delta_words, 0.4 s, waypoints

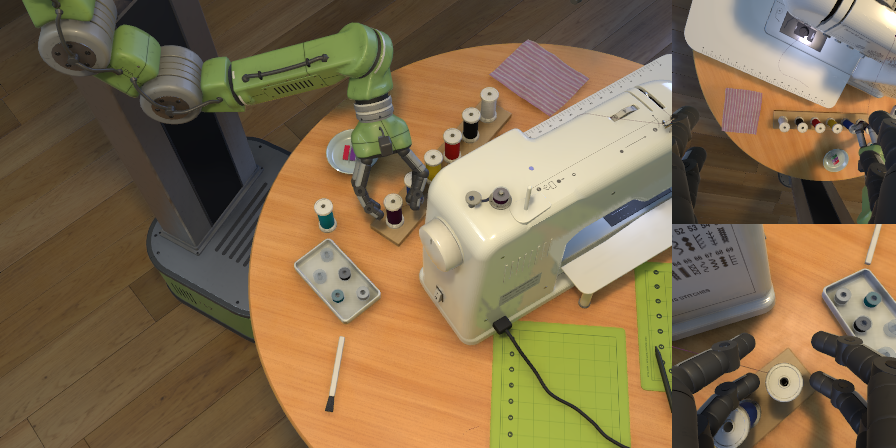R -33 1144 694, 13 78 -61, -98 0 -22, 43, tips 18 -30 147, 18 29 147, -18 29 147, -18 -29 147. L 260 822 870, 2 99 -13, -61 -9 -79, 126, tips 18 74 147, 18 -74 147, -18 -74 147, -18 74 147. Camera 1234, -10 86 50, 99 11 0

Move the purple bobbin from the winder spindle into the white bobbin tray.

R right 3 up 92 near 1 tipaway 1 ccw 7 close 1t500502500i500499500m500498500r500501500 L right 0 tipaway 0
